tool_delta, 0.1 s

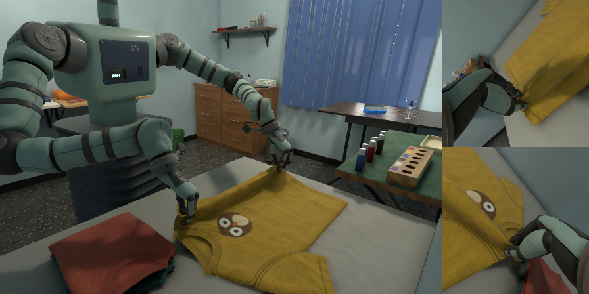R -77 345 482, -1 100 0, 71 1 -70, 0, tips 13 31 105, 18 42 106, 3 42 106. L 194 346 757, 0 100 -1, -71 0 70, 0, tips 13 -29 105, 18 -40 105, 3 -38 103. Base. Camera 398, 0 34 94, 100 0 0

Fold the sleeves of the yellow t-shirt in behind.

R500503483500500499500t506542473i497473483m502485491 L500499483499499499501t505459475i495527483m501510493
